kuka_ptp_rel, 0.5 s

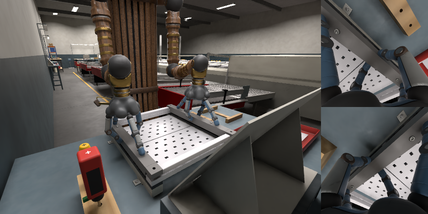R joints -12 8 12 98 -1 -105 -101, 591 -234 96, 0 0 -100, -18 98 0, 33, tips 0 -27 178, 140 0 162, 0 26 178, -139 0 163. L joints -2 -1 -8 107 1 -106 -70, 517 160 93, -1 -1 -100, -18 98 -1, 34, tips 0 26 178, 140 0 163, 0 -27 179, -142 0 160. Torso joints 572. Base. Camera 1144 -321 420, -86 38 -33, 40 92 0

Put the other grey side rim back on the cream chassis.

R: PTP_REL {A1 0.03, A2 -0.14, A3 -0.06, A4 -1.08, A5 0.05, A6 1.21, A7 0.06}
R: GRIP(18.8)
L: PTP_REL {A1 0.00, A2 -0.17, A3 0.01, A4 -1.03, A5 -0.03, A6 1.19, A7 -0.03}
L: GRIP(18.6)
